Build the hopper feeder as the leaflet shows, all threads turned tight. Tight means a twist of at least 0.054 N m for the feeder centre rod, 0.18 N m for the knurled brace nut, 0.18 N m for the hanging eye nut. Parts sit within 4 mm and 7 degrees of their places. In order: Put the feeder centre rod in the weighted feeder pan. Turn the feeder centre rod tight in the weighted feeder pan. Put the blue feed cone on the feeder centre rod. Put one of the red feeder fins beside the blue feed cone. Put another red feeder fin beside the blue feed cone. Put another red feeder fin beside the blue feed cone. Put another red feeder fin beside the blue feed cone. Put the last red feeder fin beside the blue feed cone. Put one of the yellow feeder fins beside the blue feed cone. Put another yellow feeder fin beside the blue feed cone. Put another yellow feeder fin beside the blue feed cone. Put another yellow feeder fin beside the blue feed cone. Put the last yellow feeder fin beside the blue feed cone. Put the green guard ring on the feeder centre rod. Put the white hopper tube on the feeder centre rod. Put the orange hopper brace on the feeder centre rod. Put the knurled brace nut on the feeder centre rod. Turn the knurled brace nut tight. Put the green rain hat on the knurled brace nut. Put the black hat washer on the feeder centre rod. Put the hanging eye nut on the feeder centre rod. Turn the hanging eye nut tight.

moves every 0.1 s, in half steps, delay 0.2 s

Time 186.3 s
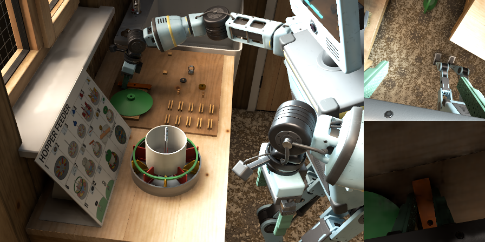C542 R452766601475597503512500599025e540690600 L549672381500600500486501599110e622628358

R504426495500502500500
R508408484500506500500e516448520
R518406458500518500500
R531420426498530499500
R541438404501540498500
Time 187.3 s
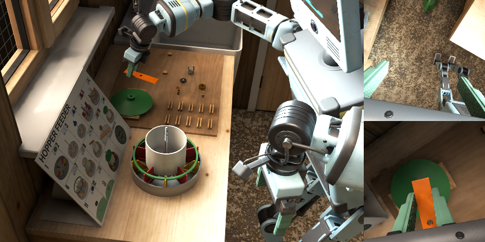C542 R463733575477597512548500588025e544673605 L549673381501600500486501599110e622628358

R549450386501548498500e465468446
R550450384498548499500e462468437
R550458382499548497500e461474428
R551468380501548498500e464472420
R551484380501550498500
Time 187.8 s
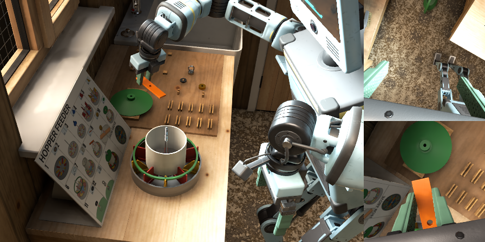C542 R477719545484597521580501559025e536664592 L549673381501600499486501599110e622628358

R553494379498552499500
R552500383498550499500
R547502391500544500500e479492411
R532516424500532500500
R518526458498518499500
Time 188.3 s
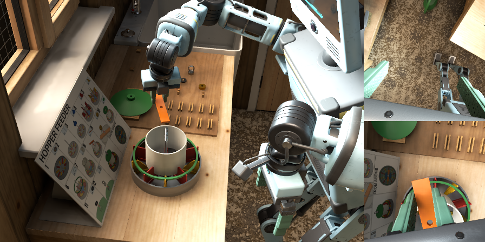C542 R491714513495597525598500517025e527660569 L549672381500600499486501599110e622628358

R508522484498508499500
hold
hold
hold
R500502500
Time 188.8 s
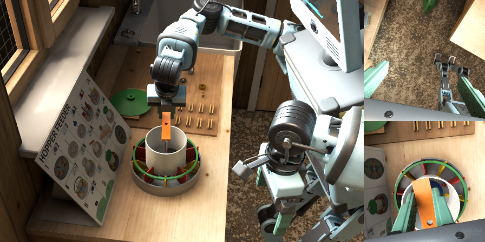C542 R496718501499597526600500501025e525661559 L549672381500600499486501599110e622628358

R499506502
R499510502
R499510502
R500510500
R500512500
